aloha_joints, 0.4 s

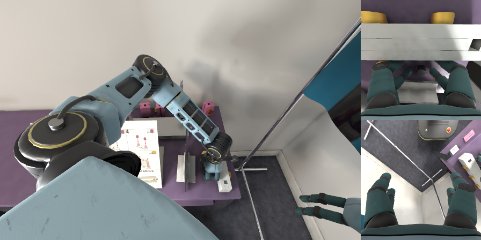R joints 60 55 -59 129 -100 104 158, 368 -183 986, 0 0 -100, 0 100 0, 112, tips 19 -66 131, 19 66 131, -19 66 131, -19 -66 131. L joints 78 35 -121 107 -114 58 -53, 366 129 757, 0 0 -100, -70 -71 0, 37, tips 19 27 131, 19 -27 131, -19 -27 131, -19 27 131. Torso joints 723. Base. Head 44 52. Camera 108 52 1416, 44 43 -79, 69 -72 0
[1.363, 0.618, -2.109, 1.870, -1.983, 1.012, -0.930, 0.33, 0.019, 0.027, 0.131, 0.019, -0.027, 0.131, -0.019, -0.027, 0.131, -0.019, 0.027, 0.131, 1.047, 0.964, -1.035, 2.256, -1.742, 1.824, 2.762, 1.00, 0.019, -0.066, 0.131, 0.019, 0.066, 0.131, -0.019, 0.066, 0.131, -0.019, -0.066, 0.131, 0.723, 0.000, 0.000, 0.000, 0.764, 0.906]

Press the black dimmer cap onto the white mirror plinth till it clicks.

[1.363, 0.618, -2.108, 1.871, -1.984, 1.012, -0.930, 0.10, 0.019, 0.013, 0.131, 0.019, -0.015, 0.131, -0.019, -0.015, 0.131, -0.019, 0.015, 0.131, 1.047, 0.964, -1.035, 2.256, -1.742, 1.824, 2.762, 1.00, 0.019, -0.066, 0.131, 0.019, 0.066, 0.131, -0.019, 0.066, 0.131, -0.019, -0.066, 0.131, 0.723, 0.000, 0.000, 0.000, 0.762, 0.906]
